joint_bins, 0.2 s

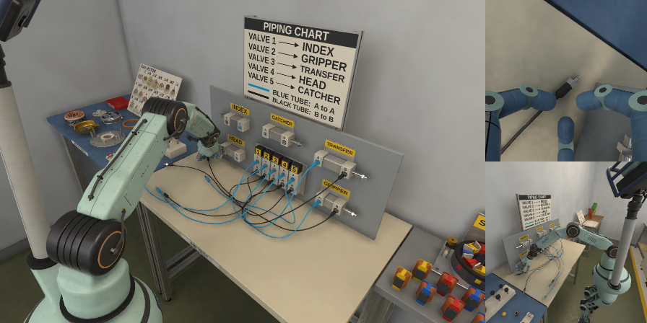R joints -25 55 68 37 23 -1, 642 393 37, 34 47 -81, 94 -17 30, 24, tips 0 -20 133, 17 10 133, -17 10 132. Torso joints 288. Base. Camera -125 -561 799, 61 58 -55, 69 -72 0

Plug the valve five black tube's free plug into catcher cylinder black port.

126 139 114 122 130 135 43 128 128 128 128 128 128 128 128 128 128 128 128 128
